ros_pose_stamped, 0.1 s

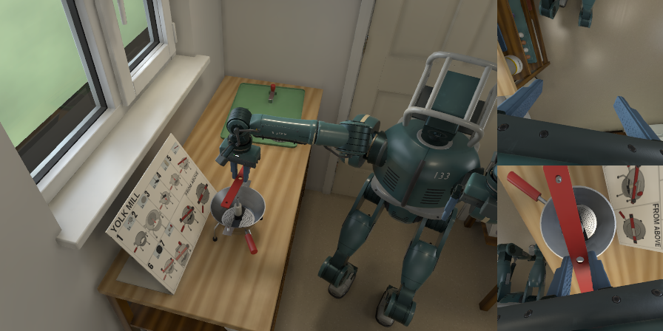R 424 -443 242, -1 -1 -100, 22 -97 1, 25. L 386 157 401, 0 0 -100, 0 100 0, 110. Base. Camera 1069 30 1054, -60 -41 -69, -57 82 0
right_pose: {position: {x: 0.4240, y: -0.4430, z: 0.2422}, orientation: {x: 0.994, y: 0.112, z: -0.006, w: 0.006}}
right_gripper: {position: 0.0255}
left_pose: {position: {x: 0.3860, y: 0.1571, z: 0.4006}, orientation: {x: 0.000, y: 1.000, z: 0.000, w: 0.001}}
left_gripper: {position: 0.1100}
base: {forward: 0.0000, left: 0.0000, turn_left: 0.000}

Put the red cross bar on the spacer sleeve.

right_pose: {position: {x: 0.4450, y: -0.4419, z: 0.2102}, orientation: {x: 0.986, y: 0.169, z: -0.002, w: 0.004}}
right_gripper: {position: 0.0015}
left_pose: {position: {x: 0.3859, y: 0.1570, z: 0.4007}, orientation: {x: 0.000, y: 1.000, z: 0.000, w: 0.001}}
